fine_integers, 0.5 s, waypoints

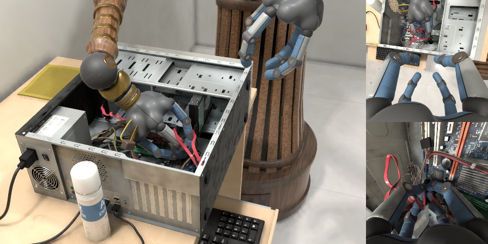R 752 -25 37, -16 63 -76, -71 -61 -36, 3, tips 0 -11 178, 11 -2 178, -2 12 178, -11 1 178. L 685 130 269, 19 -41 -89, -64 -74 21, 56, tips 0 38 179, 38 0 179, 0 -38 179, -38 0 179. Camera 1497 262 719, -74 -29 -60, -34 94 -3
75219,-2519,3669,-23404,9077,5416,321,0,-1110,17800,1128,-197,17780,-170,1171,17842,-1103,124,17785,68507,13034,26892,26146,-9027,4561,5568,0,3751,17887,3795,-5,17855,-3,-3777,17880,-3751,-13,17885

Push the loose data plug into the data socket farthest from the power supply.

74981,-2277,2695,-23371,9047,5380,0,0,1227,16192,-2185,39,15196,31,-2328,15223,2245,39,15221,68518,13051,26906,26130,-9022,4555,5566,0,3760,17886,3837,-27,17860,-3,-3740,17890,-3761,-13,17880
